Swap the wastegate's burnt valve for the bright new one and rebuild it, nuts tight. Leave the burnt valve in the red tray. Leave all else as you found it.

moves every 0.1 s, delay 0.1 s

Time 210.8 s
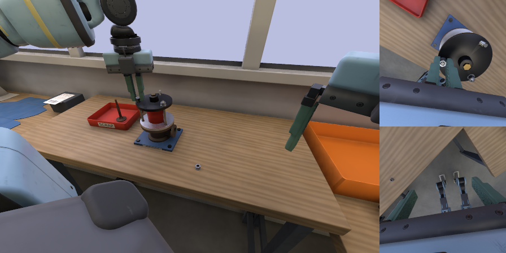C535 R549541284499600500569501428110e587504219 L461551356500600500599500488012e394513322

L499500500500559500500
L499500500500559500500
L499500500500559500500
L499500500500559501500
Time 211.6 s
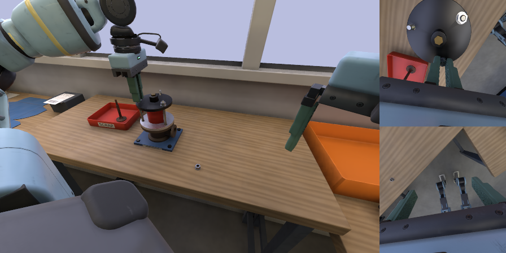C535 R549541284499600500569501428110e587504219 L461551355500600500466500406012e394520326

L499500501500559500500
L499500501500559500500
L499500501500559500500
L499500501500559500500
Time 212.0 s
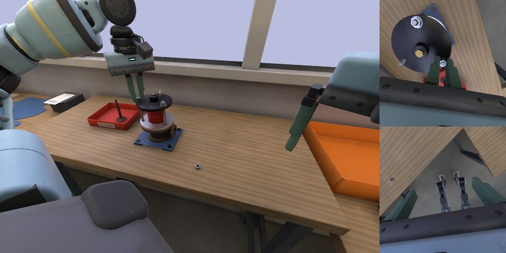C535 R549541284499600500569501428110e587504219 L461551355500600499405500468012e395522327

L500500501501558500500
L500500501501557500500
L500500501500551500500
L500500501500541500510
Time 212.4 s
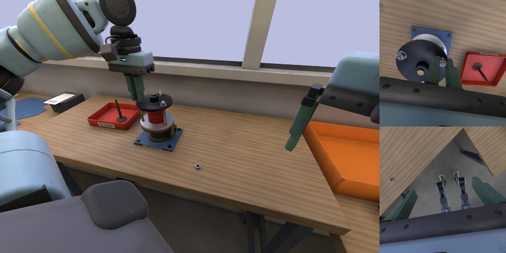C535 R549541284499600500569501428110e587504219 L461551355500600500415500552012e395523328

L500500501500524500500
hold
hold
hold
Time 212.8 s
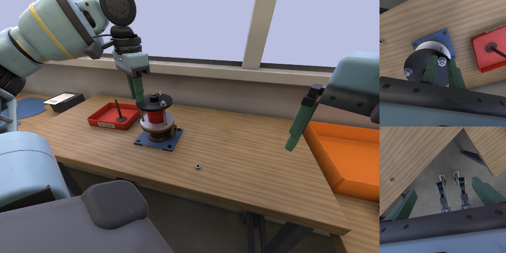C535 R549541284499600500569501428110e587504219 L461551356499600500434500575022e395524328

hold
L500500500500475500500
L500500500500450500500
L500499500500442500500
L500500500500441500500
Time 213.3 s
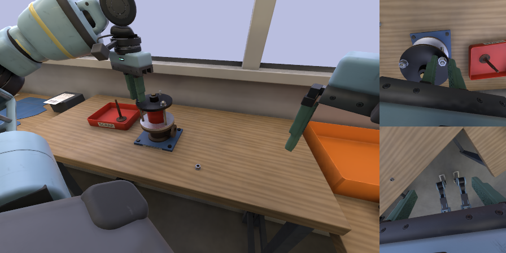C535 R549541284499600500569501428110e587504219 L461551356500600500407500535022e395522327

L500500500500441500500
L500500500501442500500
L500500500500441500500
L500500500500441500500
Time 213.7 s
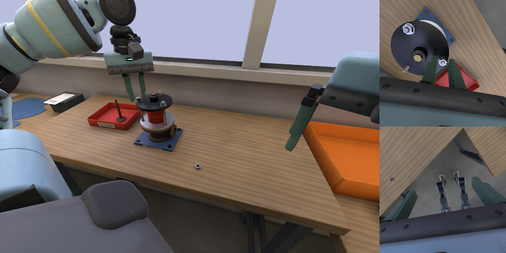C535 R549541284499600500569501428110e587504219 L461551356500600500414500449022e394521326

L500500500500441501500
L500500499500441500500
L500500500500441500500
L499500500500442500500
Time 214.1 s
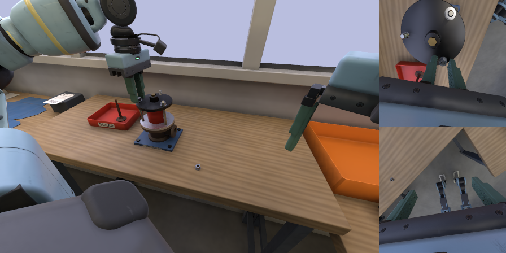C535 R549541284499600500569501428110e587504219 L461551355500600500487500401022e394517324

L500500500500442500500
L500499500500441500500
L500499500500441500500
L500500500500441500500
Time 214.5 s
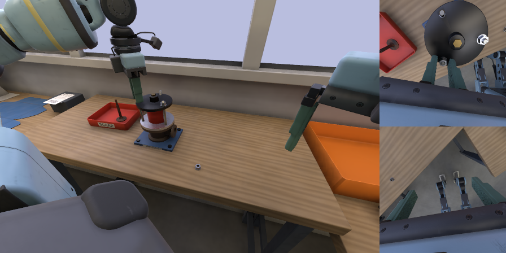C535 R549541284499600500569501428110e587504219 L461551355500600500569500428022e394512321

L500500500500441500500
L500500500500441500500
L500500500500442500500
L500499500501442500500
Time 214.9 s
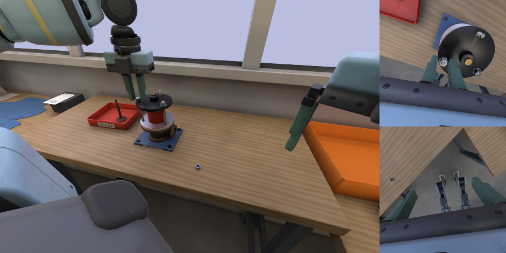C535 R549541284499600500569501428110e587504219 L461551355500600499600500509022e395505318

L500499500501441500500
L501500500500441500500
L501500500500443500500
L500500500500447500478
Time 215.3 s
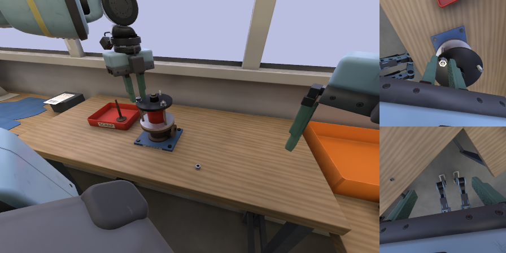C535 R549541284499600500569501428110e587504219 L461551355499600500555501583022e398496312

L500500500500467499500
L500500500501493499500
L500500500500524500500
L500500500500547500500
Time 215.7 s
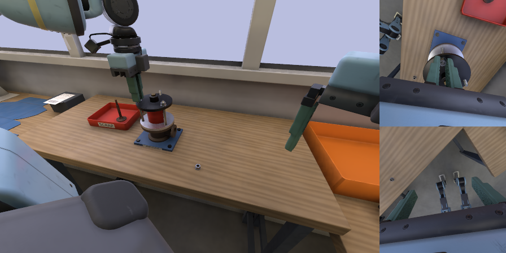C535 R549541284499600500569501428110e587504219 L461551355500600500525500597012e398494311

L500500500500557500500
L500500500500559500500
L500500500500559500500
L500500500500558500500
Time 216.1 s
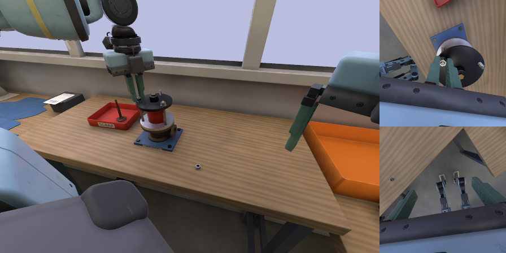C535 R549541284499600500569501428110e587504219 L461551355500600500590500544012e395505317

L500500500500558500500
L500500500500559500500
L500500500500559500500
L499500500500559500500
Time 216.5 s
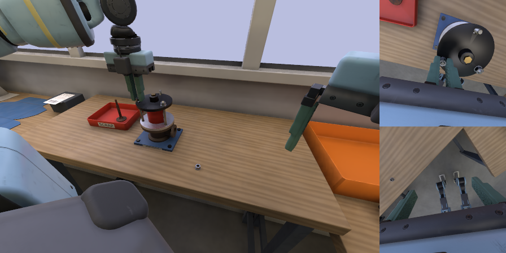C535 R549541284499600500569501428110e587504219 L461551355500600500590500457012e394513322

L499500500500559500500
L500500500500559501500
L500500500500558501500
L500501500500558500500
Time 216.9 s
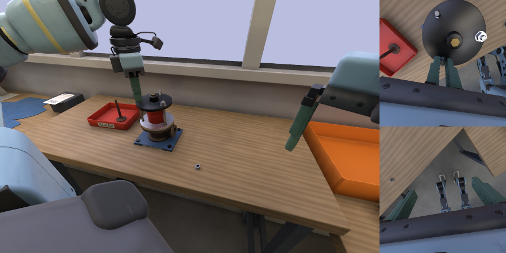C535 R549540284499600500569501428110e587504219 L461551355500600500523500403012e394517324

L500501500500559500500
L500501500500559500500
L500501500500559500500
L500501500500559500500
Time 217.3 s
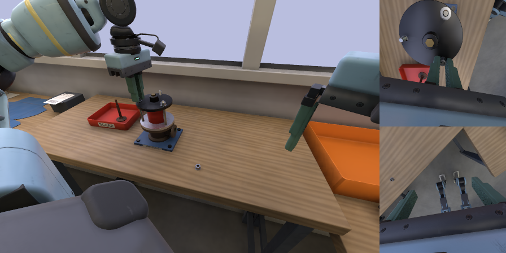C535 R549541284499600500569501428110e587504219 L461551355500600500438500421012e394520326

L500501500500559500500
L500501500500559500500
L500501500500559500500
L500501500500559500500
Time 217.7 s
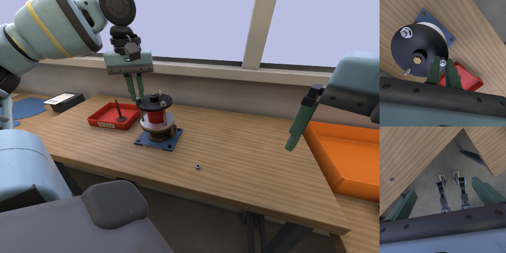C535 R549541284499600500569501428110e587504219 L461551355500600500400500500012e395522327

L500501500500559500500
L500501500500556500500
L500501500500541500500
L500501500500523500510
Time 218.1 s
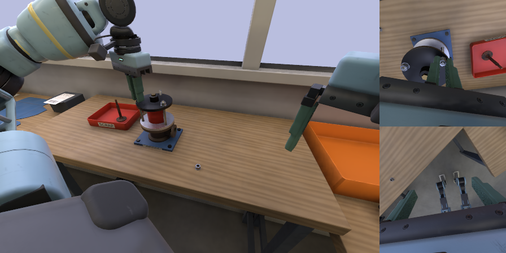C535 R549541284499600500569501428110e587504219 L461551355500600500433500574012e395524327

L500501500500510500500
hold
hold
L500499500500500500500
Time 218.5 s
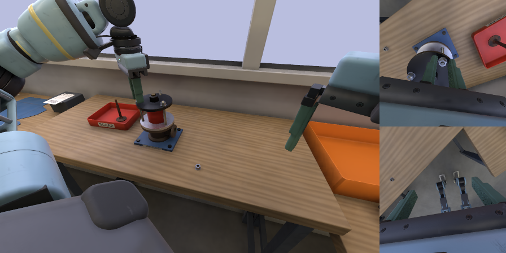C535 R549541284499600500569501428110e587504219 L461552355500600500444500583022e395524327

hold
hold
hold
L501500500500475500500e499487494
L500500500500450500500e498481491
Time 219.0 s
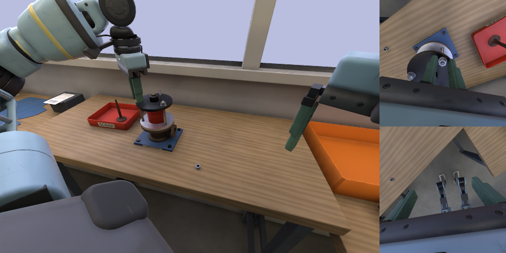C535 R549540284499600500569501428110e587504219 L461551355500600500433500574022e395521326

L499499500500442500500
L500500500500441500500
L500501500500441500500
L500500500500441500500
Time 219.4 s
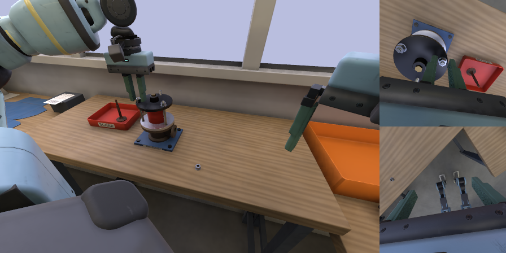C535 R549541284499600500569501428110e587504219 L461552355500600500400500494022e394517324

L500499500500441500500
L500500500500442500500
L500500500500442500500
L500500500500441500500e501482490
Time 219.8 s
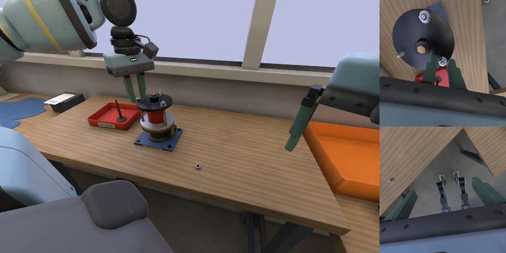C535 R549541284499600500569501428110e587504219 L461552355500600500442500418022e394512321

L500500500500441500500
L500499500500441500500
L500500500500441500500
L500500500500442500500
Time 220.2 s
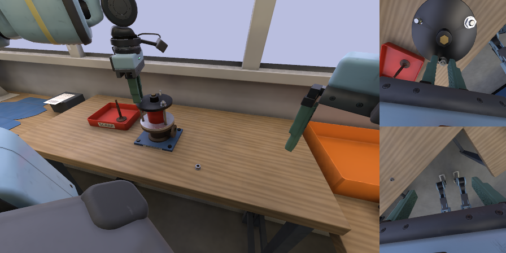C535 R549541284499600500569501428110e587504219 L461552355500600500529500404022e395504317

L500500500500446500500e504485491
L500499500500449500500
L500500500500448500500
L500500500500445500500
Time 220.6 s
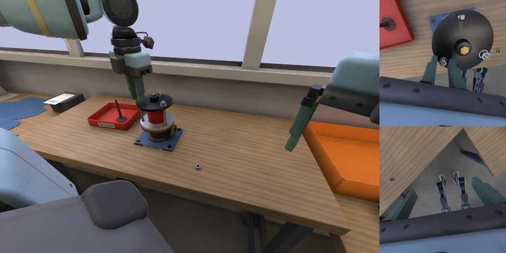C535 R549541284499600500569501428110e587504219 L461552355500600500589500455022e397496312

L501500500500443500500
L501500500500442500500e515474483
L500500500500441500500
L500499500501441500500
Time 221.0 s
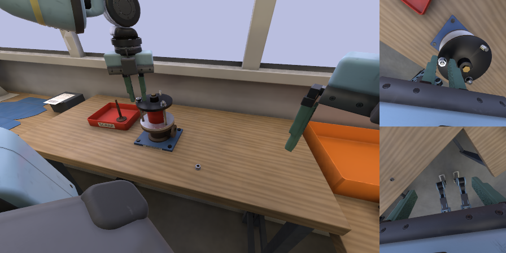C535 R549541284499600500569501428110e587504219 L461552355499600499591501541022e404486305

L500499500501446500500e512486489
L500500500500453499478e499501500
L500501500500468499500e491509506
L500500500500487500500e492509506
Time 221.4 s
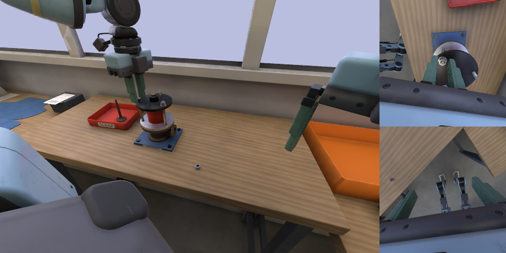C535 R549541284499600500569501428110e587504219 L461552355500600500544500590013e405484304

L500500500500511500500e487516511
L500500500500536500500
L500500500500551500500
L500500500500556500500
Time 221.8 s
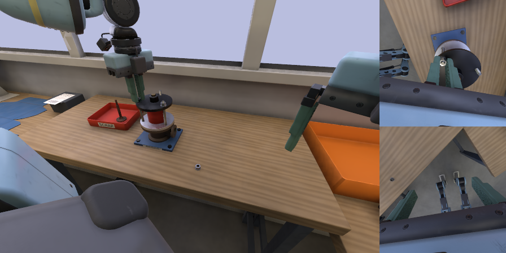C535 R549541284499600500569501428110e587504219 L461552355500600500578500562012e399492310

L500500500500556500500
L500500500500553500500
L500500501500551500500e496514508
L500500501500553500500
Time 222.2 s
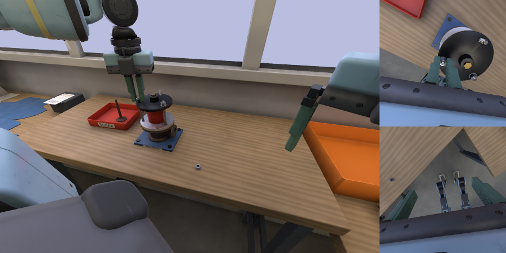C535 R549541284499600500569501428110e587504219 L461551355500600500599500485012e396501315

L500500500500556500500
L500500500499558500500
L500500500500559500500
L500500500500559500500
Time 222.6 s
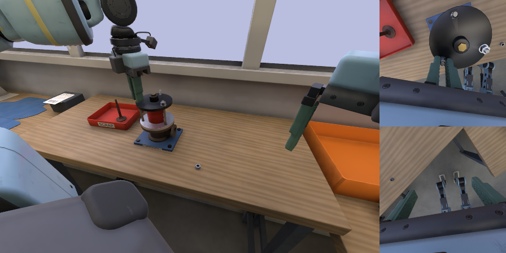C535 R549540284499600500569501428110e587504219 L461551355500600500552500414012e394510320

L500501500500559500500
L500501500500559500500
L500501500500558500500
L500501500500558500500
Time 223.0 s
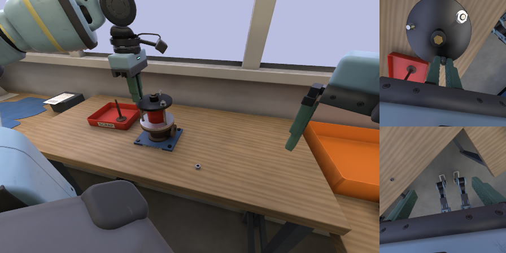C535 R549540284499600500569501428110e587504219 L461551355500600500465500406012e394516323

L500501500500559500500
L500501499500559500500
L500501499500559500500
L500501499499559500500
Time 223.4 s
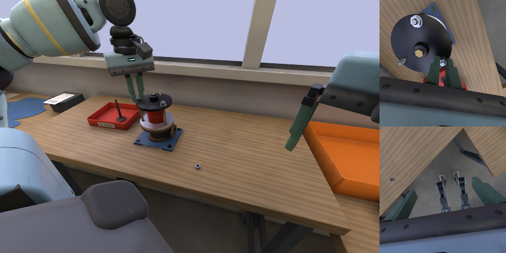C535 R549540284499600500569501428110e587504219 L461551355500600500405500469012e394520325

L500501499499559500500
L500501499500559500500
L500501499500558500500
L500501499500552500500
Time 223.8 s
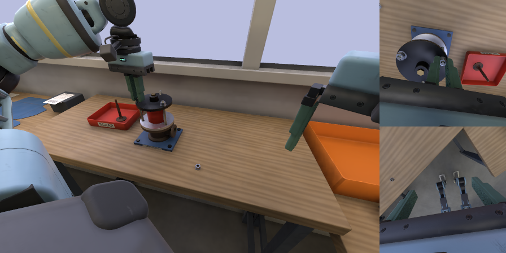C535 R549540284499600500569501428110e587504219 L461551355500600500416500554012e394522326

L500501499500543500510
L500501499499525500500
hold
L500500500500501500500
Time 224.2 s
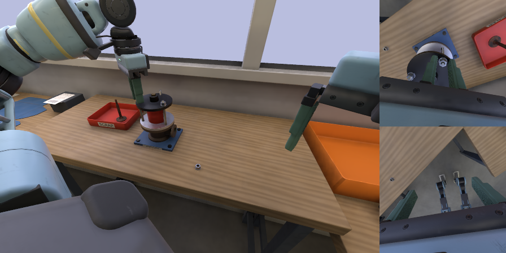C535 R549540284499600500569501428110e587504219 L461552355500600499445500583022e395523327

hold
hold
L500500500500475500500e499491496
L500499500500450500500
L500499500500444500500
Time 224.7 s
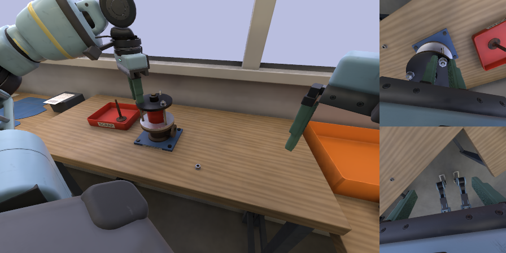C535 R549541284499600500569501428110e587504219 L461552355500600500425500566022e394520326

L500500500500446500500
L500500500500444501500
L500500500500442501500
L500500500501442500500
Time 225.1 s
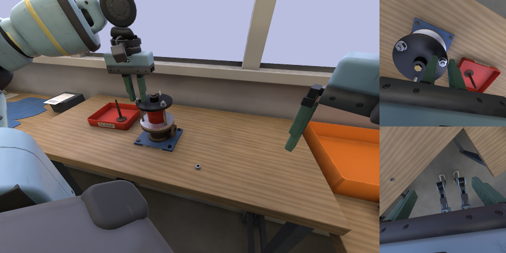C535 R549541284499600500569501428110e587504219 L461552355499600500401499487022e394517324

L500500500500442500500
L500500500500441500500e500493496
L500500501500441500500
L500500501500441500500
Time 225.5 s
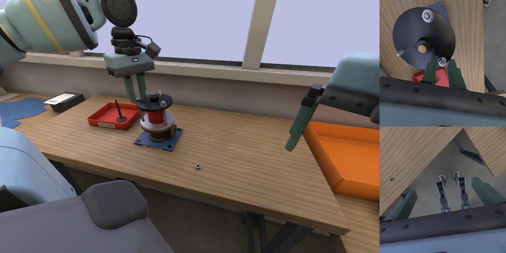C535 R549540284499600500569501428110e587504219 L461552355500600500448500414022e394513322

L500500500500441500500
L500500499500441500500
L500499500500442500500
L500499500500442500500e503479488
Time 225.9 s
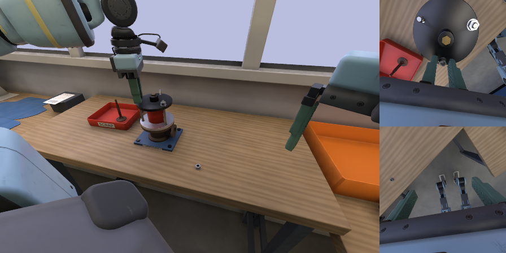C535 R549540284499600500569501428110e587504219 L461552355500600500535500406022e394507318

L500500500501441500500
L500500500501441500500
L500500500500441500500
L500500500500442500500e511475485
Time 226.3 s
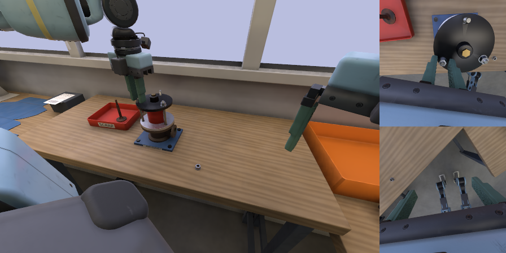C535 R549541284499600500569501428110e587504219 L461552355500600500595500469022e397497313

L501500500500442500500
L501499500500441499500
L500500500500442499500e516476483
L500500500500445500500
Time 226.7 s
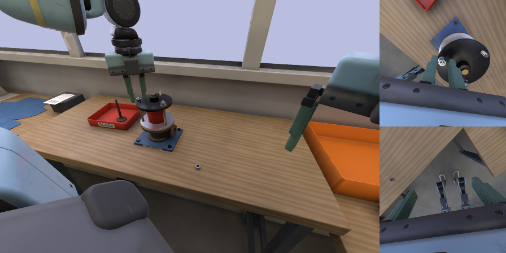C535 R549541284499600500569501428110e587504219 L461552355500600500584500555022e403486305

L500500500501449500500e510488491
L500500500501463500478e498501501
L499500501500483500500e494507505
L500500501500507500500e488516511
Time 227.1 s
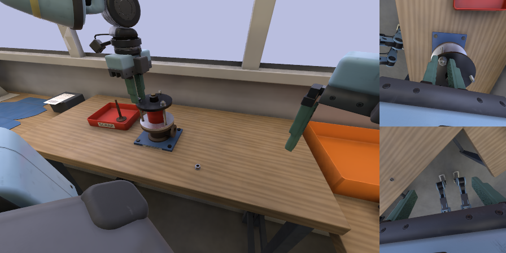C535 R549541284499600500569501428110e587504219 L461552355500600500534500594013e405484304

L500500501500533500500
L499500501500550500500
L499500501500557500500
L500500501500558500500
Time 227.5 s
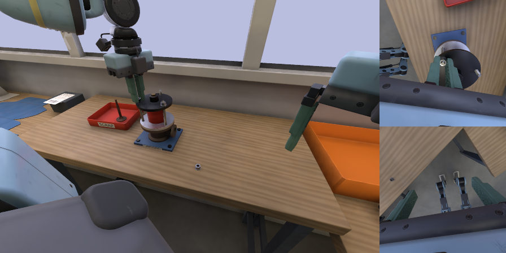C535 R549540284499600500569501428110e587504219 L461552355499600500576501565012e398494311

L500500501500554500500
L500500501500551500500e494515509
L500500501500554500500e496512507
L500500501500558500500
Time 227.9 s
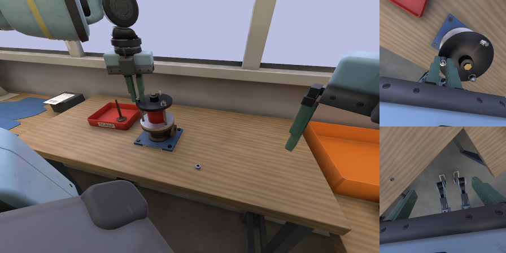C535 R549541284499600500569501428110e587504219 L461552355500600500599500489012e395502316

L500500501500559500500
L500500501500559500500
L500500501500560500500
L500500501500560500500
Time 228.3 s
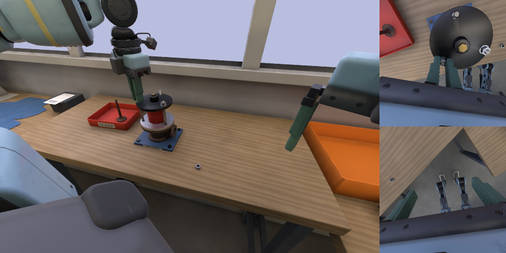C535 R549541284499600500569501428110e587504219 L461552355500600500553500415012e394511321

L500500500500559500500
L501501500499559500500
L501501500499559500500
L501501500500559500500
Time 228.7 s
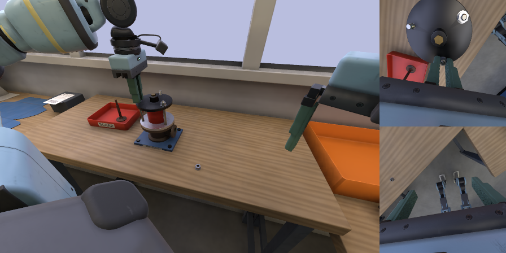C535 R549541284499600500569501428110e587504219 L461552355499600500466500406012e394516324

L501501500500559499500
L501501499499558499500
L500501499499558500500
L500501499500559500500
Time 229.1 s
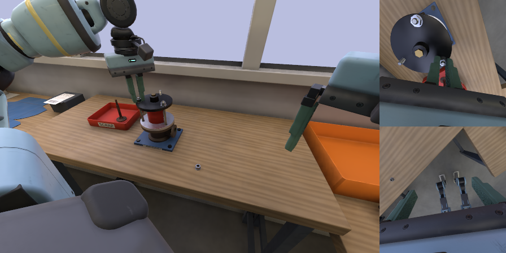C535 R549541284499600500569501428110e587504219 L461552356500600500406500467012e394520325

L500501499500559500500
L500501499499559500500
L500501499499558500500
L500501499500554500510
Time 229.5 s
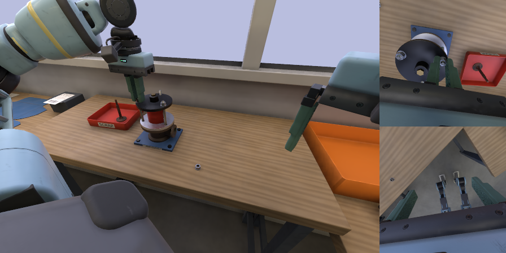C535 R549541284499600500569501428110e587504219 L461552356500600500415500553012e394522327

L500501499500534500500
L500500500500512500500
hold
L500500500500500500500
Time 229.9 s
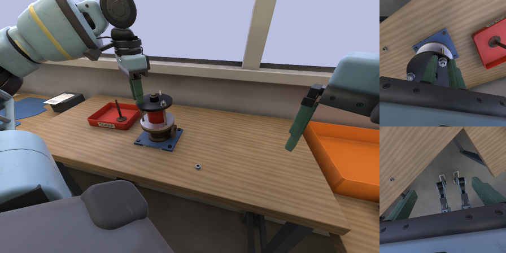C535 R549541284499600500569501428110e587504219 L461552355500600500444500583022e395523327

hold
hold
L500500500500475500500e499492496
L501500500500450500500e498484492
L500499500500442500500e498480490
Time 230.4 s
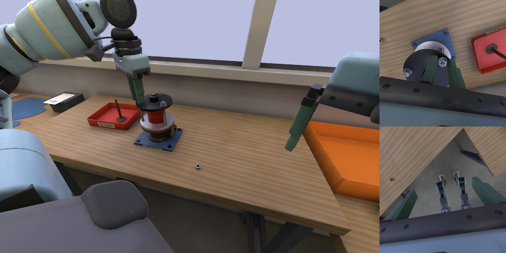C535 R549541284499600500569501428110e587504219 L461552355500600500418500557022e394519325

L500499500500442500500
L500500500500441500500
L500500500500441500500
L499500500500441500500e500485491
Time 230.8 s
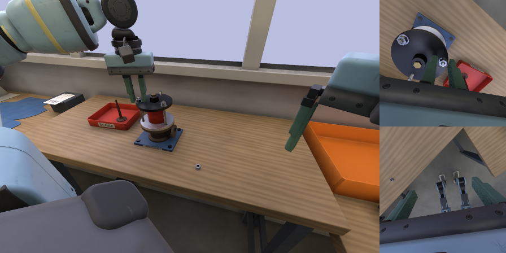C535 R549541284499600500569501428110e587504219 L461552355500600500404500472022e394514322

L500500500501441500500
L500499500500441500500
L500500500500442500500
L500500500500446500500e504480489
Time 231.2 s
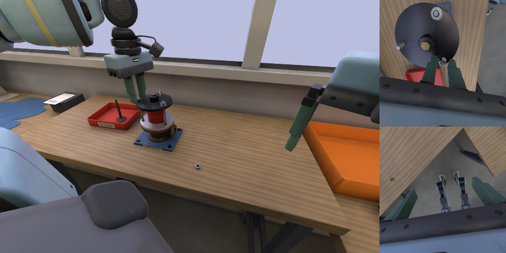C535 R549541284499600500569501428110e587504219 L461552355500600500463500407022e394506318

L500500500500450500500e504484491
L500499500500448500500
L500500500500444500500
L500500500500442500500
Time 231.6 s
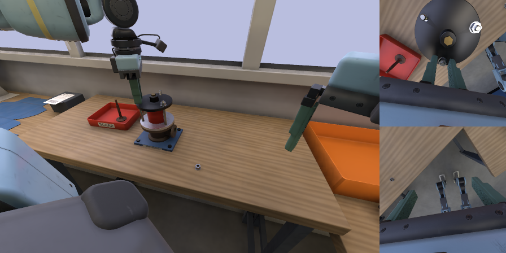C535 R549541284499600500569501428110e587504219 L461552355500600500542500409022e397498313

L501500500500442500500
L501500500501442500500e513475485
L500500500501442500500
L500500500500445500500e508487491
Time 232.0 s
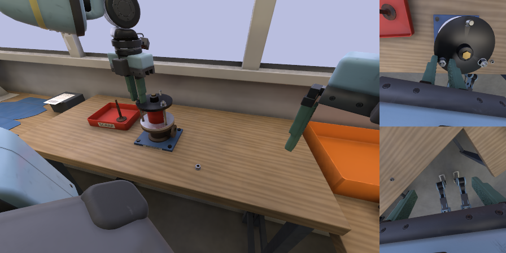C535 R549541284499600500569501428110e587504219 L461552355499600500597501475022e402488307

L500500500500449499478e496507504
L499500501500464499500e491514508
L499500501500485500500
hold
